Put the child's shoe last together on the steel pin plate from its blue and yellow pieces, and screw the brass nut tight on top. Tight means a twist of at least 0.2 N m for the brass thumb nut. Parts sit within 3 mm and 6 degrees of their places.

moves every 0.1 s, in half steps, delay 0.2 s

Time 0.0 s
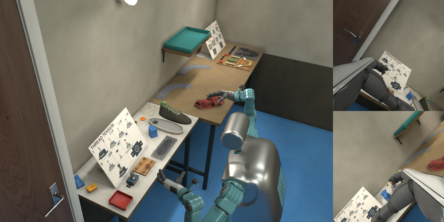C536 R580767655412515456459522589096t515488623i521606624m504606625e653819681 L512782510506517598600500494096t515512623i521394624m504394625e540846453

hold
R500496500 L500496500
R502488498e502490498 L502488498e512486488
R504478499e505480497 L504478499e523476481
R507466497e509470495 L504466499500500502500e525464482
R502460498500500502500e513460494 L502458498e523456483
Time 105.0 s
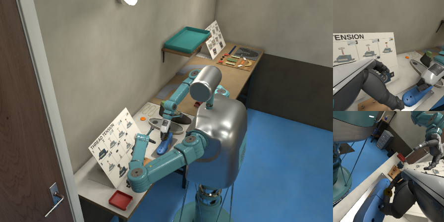C536 R504832630500600500446501416011t517529606i518565608m507544564e559759704 L477804595549570551581484443085t515503625i521404625m504404626e474764483

R502502498500588500500
R502500500500596502500
R502500500500604502500e465570466
R502500498500608502500
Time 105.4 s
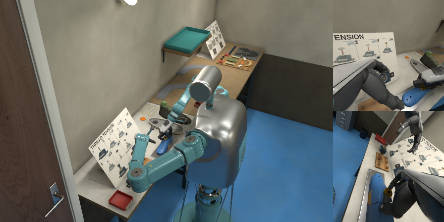C536 R505832631501600500407501462011t517529606i518564608m507545563e562772702 L477804595549571551581484443085t515503625i521404625m504404626e474764484

R500500498502600502500
R500500498502564500500e454542457
hold
hold
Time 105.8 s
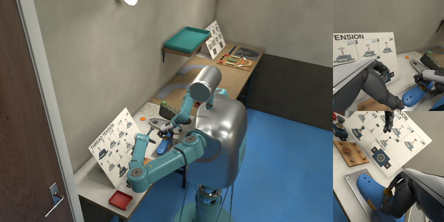C536 R505832631500600500406500533011t517529607i518564608m507545563e551784692 L477804595549571551581484443085t515503625i521404625m504404626e474764484

Rt501507497
Rt501504498i501495498
Rt501503499i501496499
Rt500502499i500498499
R498498500500496500500t500501500i500499500
R498498500500490500500t500499500i500501500
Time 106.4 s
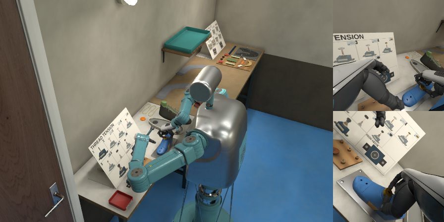C536 R505832631500600500407500537011t517529607i518565608m507545563e550784692 L477804595549571551581484443085t515503625i521404625m504404626e474764484

R498500500500486500500t500498500i500501500
R498500500500462500500t500497500i500502499
R498500500500426500500e547450548
R498500500500402500500t500499500
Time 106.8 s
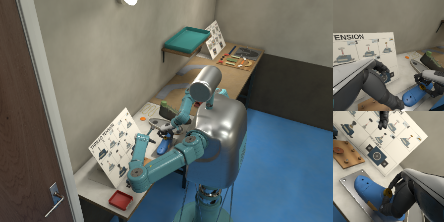C536 R505832630500600500403500522014t517526607i517566608m507545563e553782695 L477804595549570551581484443085t515503625i521404625m504404626e474764483

R500502500500394500500
R500500500498398500500i500501500m500499505e528428529
R500498500498410500500m500499506
R498498500498420500500m500500506e479426505
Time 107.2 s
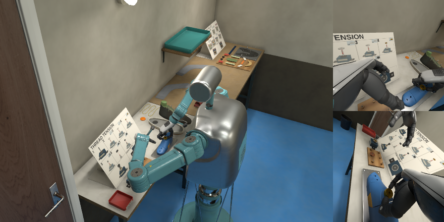C536 R505832630500600501409501459016t517525607i517567607m507545563e561772702 L477804595549571551581484443085t515503625i521404625m504404626e474764483

R498498500498426500500m499500506
R496498501498432500500m499500505
R496500501500436500500m500500504e473490490
R498500500500428500500m500500502e479532489
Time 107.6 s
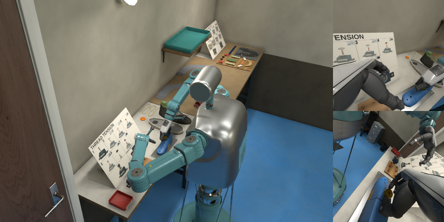C536 R505832630500600500452500412016t517525607i517568607m506544572e556755703 L477804595549571551581484443085t515503625i521404625m504404626e474764484

R500500498500412500500
R503500496498400500500
R501498496500394500500
R500498498500392500500e423510446
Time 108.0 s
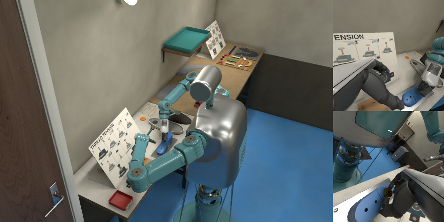C536 R504832630500600500512500401016t517525607i517568607m506544574e549761698 L477804595549571551581484443085t515503625i521404625m504404626e474764484

R502500498502392500500
R502500500502392500500
R502502500502392500500e433494433
R500500500502408500500
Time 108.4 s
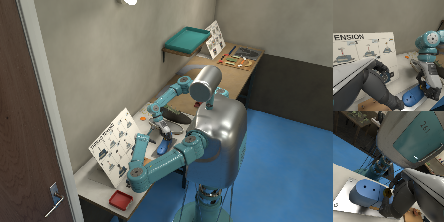C536 R505831630499600499580500439016t517525607i517568607m506544574e534764686 L477804595549571551581484443085t515503625i521404625m504404626e474764484

R500500502504448501500
hold
hold
hold
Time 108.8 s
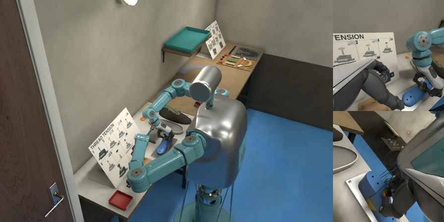C536 R505831630500600499598500478016t517525607i517568607m506544574e527762679 L477804595549571551581484443085t515503625i521404625m504404626e474764484

R500500498500502500500t500505499i500496500
R500502498500506500500i500495500
R500502500500508500500
R500500500500510500500t500500499i500499500
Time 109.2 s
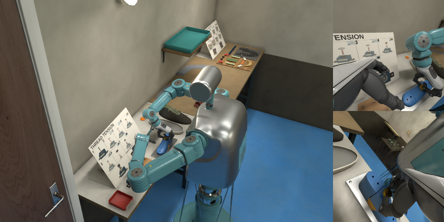C536 R505831630500600500597500476012t517528607i517566608m506544574e527763679 L477804595549571551581484443085t515503625i521404625m504404626e474764484

R500500500500516500500t501503498i501497498m500500499
R500502500500526500500t501507497i501493497m500500497
R500502502500554500500t501508497e527500532
R500500502500584500500t501508497i501492497m500500497
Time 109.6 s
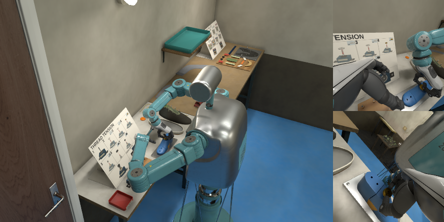C536 R505832629500600500594500467012t517528606i518565607m506544573e528763680 L477804595549571551581484443085t515503625i521404625m504404626e474764484

R500500502500600500500m500500497
R500500502498604500500m500500497e572496561
R500500500498604500500m500500497
R502500500500602500500
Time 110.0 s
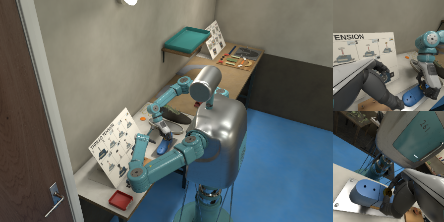C536 R504832630500600500550500413011t517529606i518565607m506544569e540763693 L477804595549570551581484443085t515503625i521404625m504404626e474764483

R502500500500596500500t501508497m500500497e563480540
R502500500500590500500
R502500500498584500500m500500497
R502500498498578500500e540502518
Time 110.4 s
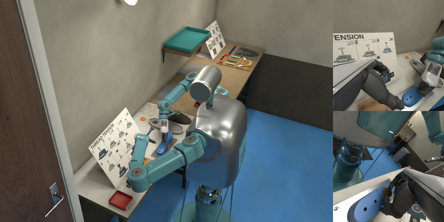C536 R504832630500600501480501402010t517529606i518564607m506544565e553759701 L477804595549570551581484443085t515503625i521404625m504404626e474764484

R503500496498574500500e545542513
R503502496500580500500t502508497m500501499e550584504
R502502498500592502500e546598493
R502502498500600502500
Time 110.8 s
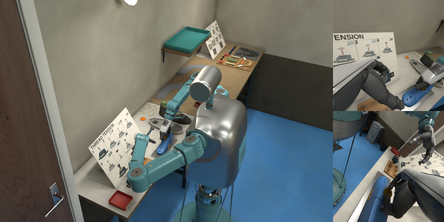C536 R504832631501600500430501429011t516529606i518565607m506544563e563767704 L477804596549571551581484443085t515503625i521404625m504404626e474764484

R500500498500602502500
R500500498500574502500
R498500498500534502500
hold
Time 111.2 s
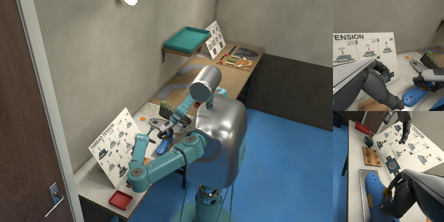C536 R505832631500600499401500488011t516529606i518565608m506545563e564782699 L477804595549571551581484443085t515503625i521404625m504404626e474764484

hold
R499500496502496500500t502507497
R497500495502492500500t501503499i501496499
R497500495500486500500t500499500i500501500
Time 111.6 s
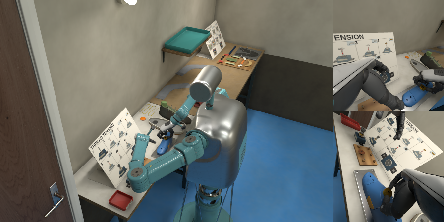C536 R505832631500600500400500491011t516529606i518565607m506545563e563782699 L477804595549571551581484443085t515503625i521404625m504404626e474764484

R497500495500476500500t500499500
R499502496502444500500t500498500i500502500
R498502500502414500500t500498500i500502500
R498500502500408500500e497432522
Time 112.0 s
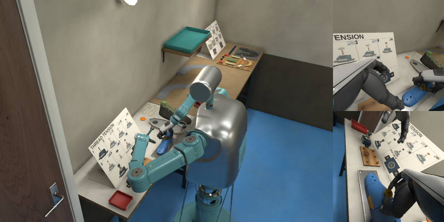C536 R505832630500600500405500469013t516527607i518566608m506545563e565779701 L477804595549571551581484443085t515503625i521404625m504404626e474764483

R498498500498414500500
R496498501500418500500m500500502
R496498501500418502500
R498498500500418500500
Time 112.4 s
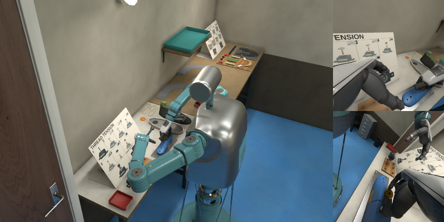C536 R505832630501600500443501418016t516526607i518568608m506545563e562767704 L477804595549571551581484443085t515503625i521404625m504404626e474764484

R498500498500412500500
R498500498500400500500
R501500496498394500500m500499503e426510456
R503498496500394500500m500499505
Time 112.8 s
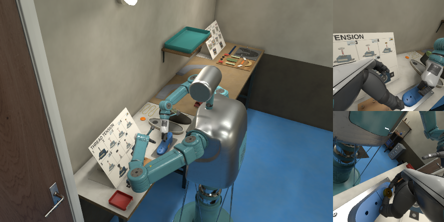C536 R504832630499600501506501400016t516526607i518568608m506545565e551767699 L477804595549571551581484443085t515503625i521404625m504404626e474764484

R502500498502394500500m500499505
R502500500502394498500e424498438
R500500500502394498500
R500500500502398500500e437480438
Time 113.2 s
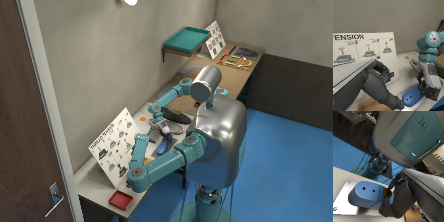C536 R505832629500600499574500433015t516525607i518568608m506544570e536767688 L477804595549571551581484443085t515503625i521404625m504404626e474764484

R502502500502430500500m500500502
R500500502502470500500t501500500m500500503
Rm500500503
hold
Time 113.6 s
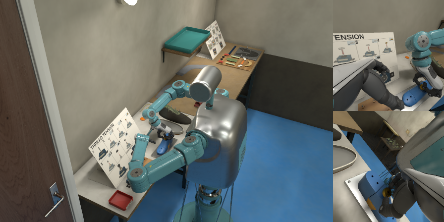C536 R505832629500600499598500478015t517525607i518568608m506543572e527765679 L477804595549571551581484443085t515503625i521404625m504404626e474764484

Rt500502500i500498500m500500501
R502500500502502500500t500505500i500495500m500500501
R502502502500504500500
R502502502500508500500t500502500i500499500
R502502500500510500500t501502498i501497498m500500499
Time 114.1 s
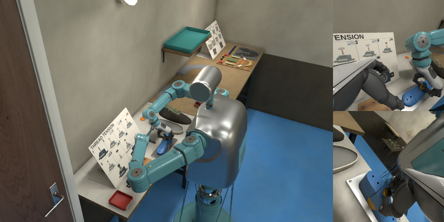C536 R505832630500600500597500478012t517528607i517565608m506543574e527765679 L477804595549571551581484443085t515503625i521404625m504404626e474764484

R500502500500514500500t501505497i501494497m500500497
R500500502500520500500t501508496i501492496
R500500502500548500500m500500497e526500530
R500500502500582500500t502509497i502492497m500500497
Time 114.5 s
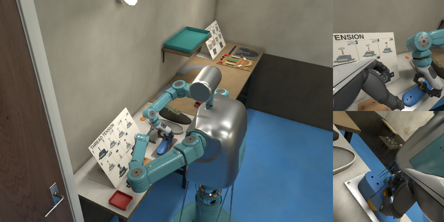C536 R505832629500600500596500471011t517528606i518565607m506543573e528765680 L477804595549571551581484443085t515503625i521404625m504404626e474764484

R500500502500600500500m500500497e564502560
R500500502500604500500m500500497
R502500502498604500500m500500497e576494558
R502500502498604500500
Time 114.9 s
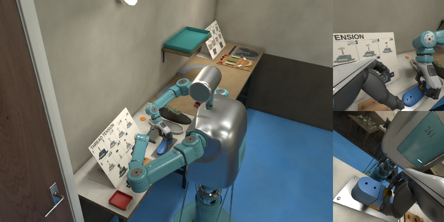C536 R504832630500600501561501421010t516529606i518564607m506543569e540766692 L477804595549571551581484443085t515503625i521404625m504404626e474764483

R502500502500602500500m500500497
R502500502500598502500
R502502500498592502500
R504500499498584500500m500501498e546506519
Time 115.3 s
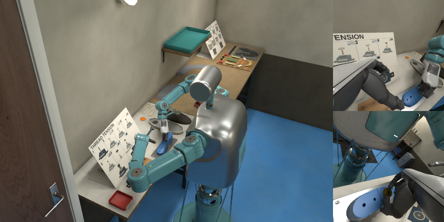C536 R504832630500600501499501400010t516529606i519565608m506543566e552764700 L477804595549571551581484443085t515503625i521404625m504404626e474764483

R504500499498580500500e549544509
R505502497498586500500e553584498
R504502499500596500500e541592486
R502500498500602502500
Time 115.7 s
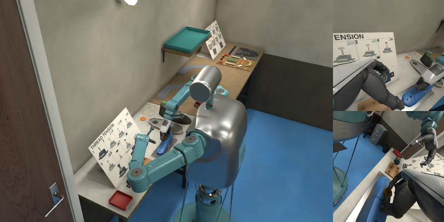C536 R504832631501600501440501420011t516529606i519565608m506544563e562766704 L477804595550570551581484443085t515503625i521404625m504404626e474764484

R500500498500600502500
R500498498500568502500
R500498498500528502500
hold
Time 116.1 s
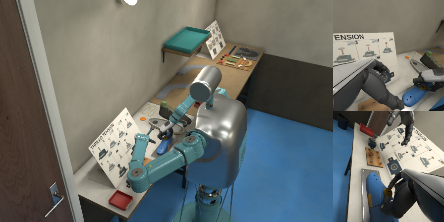C536 R505832631501600500401500485011t516529606i519565608m506544563e565785698 L477804595549571551581484443085t515503625i521404625m504404626e474764484

hold
hold
Rt503508497i500491496m500501500
R498498498500498500500t502505498i500495498
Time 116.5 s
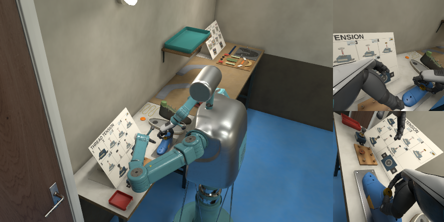C536 R505832631500600500400500491011t516529606i519565608m506544563e565786698 L477804595549571551581484443085t515503625i521404625m504404626e474764484

R498500498500494500500t500501500i500499500m500499500
R498500498500490500500t500499500i501501500m500499500
R498500498500486500500t500498500i501502500
R498500498500466500500t499497500i500502500
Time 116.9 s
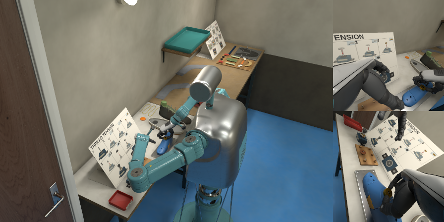C536 R505832630500600500401500487012t516528607i518565608m506544563e565785698 L477804595549571551581484443085t515503625i521404625m504404626e474764484

R498502500502432500500i500502500
R500502502502410500500
R500500500500406500500e487432520
R498498500498410500500t501500500m500499505
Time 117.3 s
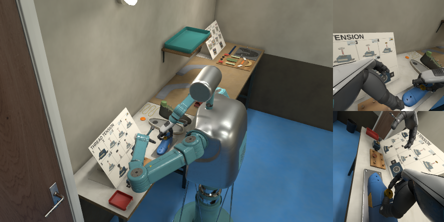C536 R505832630500600501416501446016t516525607i518568608m506544563e567778702 L477804595549571551581484443085t515503625i521404625m504404626e474764483

R496498501498414500500i499500500m500500506
R496498499498414500500m500501507
R498498500500408500500m500500506
R500498498500400500500m500500505
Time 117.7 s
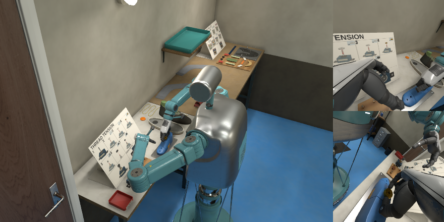C536 R504832630500600500459500409016t516525607i518568608m506544568e562769703 L477804595549571551581484443085t515503625i521404625m504404626e474764484

R501498496500396498500
R501500496500394498500m500500502
R500500498500394500500e419500445
R502500500500394500500
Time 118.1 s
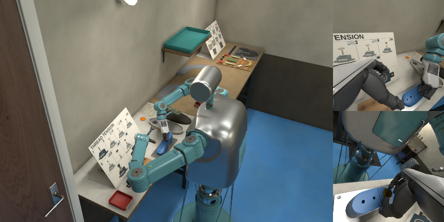C536 R504832630500600500540500408016t516525607i517568608m506544574e545771694 L477804595549571551581484443085t515503625i521404625m504404626e474764484

R502500500502394500500e428488439
R502502500502394500500e433478437
R502502500504422501500
R500500500504464501500
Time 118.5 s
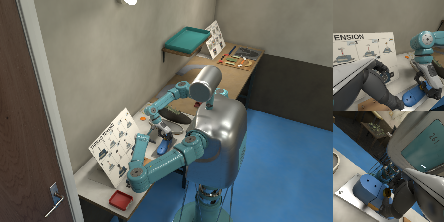C536 R505832629500600499589500454016t516525607i517568608m506544574e534770685 L477804595549571551581484443085t515503625i521404625m504404626e474764484

hold
hold
Rt501501500i500499500
R502502502500502500500t501506500i500495500
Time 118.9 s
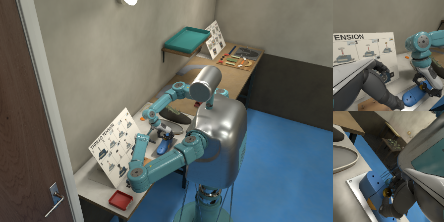C536 R505832630500600500598500478016t516525607i517568608m506544574e528767679 L477804595549571551581484443085t515503625i521404625m504404626e474764484

R504502503500504500500
R502502502500508500500i501495500
R500500500500510500500t501501498i501498498m500500499
R500500500500516500500t501505497i501495497m500500497
R502502500500526500500t501508496i501492496
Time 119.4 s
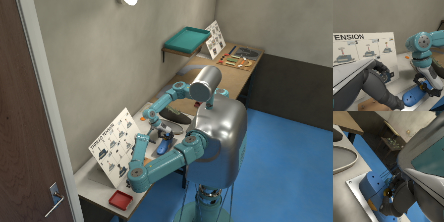C536 R505832630500600500597500474011t517528608i518565609m506544574e529768680 L477804595549571551581484443085t515503625i521404625m504404626e474764484

R500500502500554500500m500500497
R500500502500586500500t501509497i501492497m500500497e551502550
R500500502498600500500m500500497
R500500502498604500500m500500497
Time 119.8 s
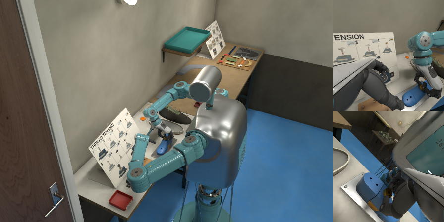C536 R505832630500600500584500446011t517528606i518564608m506544571e535769686 L477804595549570551581484443085t515503625i521404625m504404626e474764483

R500500502500604500500m500500497e576496558
R500500502500604500500
R500500502500600500500t502509496m500500497
R502502502500596502500
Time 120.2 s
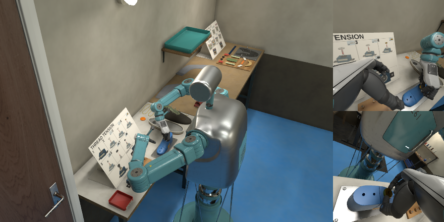C536 R504832630500600501524501403011t517528607i518564608m506544567e550768698 L477804595549570551581484443085t515503625i521404625m504404626e474764483

R502502502500592502500
R504500501498588500500m500501498e554520514
R504500499498588500500e556560502
R504502501500594500500e546574491
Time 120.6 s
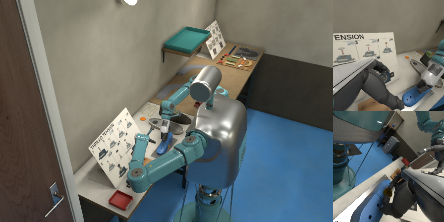C536 R504832630500600501455501410011t517529606i518565608m506544564e562769703 L477804595549570551581484443085t515503625i521404625m504404626e474764483

R504502501500600500500
R502500500500602502500
R502500500500588502500
R500498500500550502500
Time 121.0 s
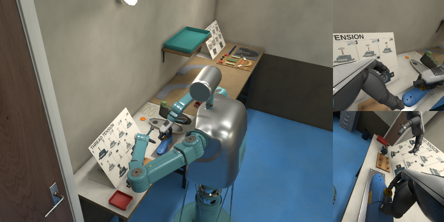C536 R505832631501600500408501460011t517529606i517565608m506545563e568783700 L477804595549571551581484443085t515503625i521404625m504404626e474764483

hold
hold
R500498498500498500500t500507497
R498498498500494500500t500503499i500496499
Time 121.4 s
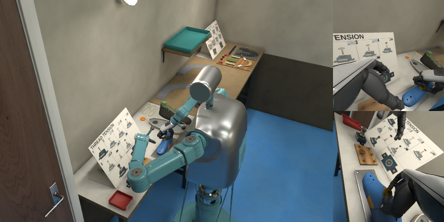C536 R505832631500600500400500491011t518529606i517565608m506545563e566788697 L477804595549571551581484443085t515503625i521404625m504404626e474764484

R499498496500486500500t500499500i500501500
R498500498500476500500t500499500
R498500498500446500500t500498500i500502500
R500502500502414498500t500498500i500503500
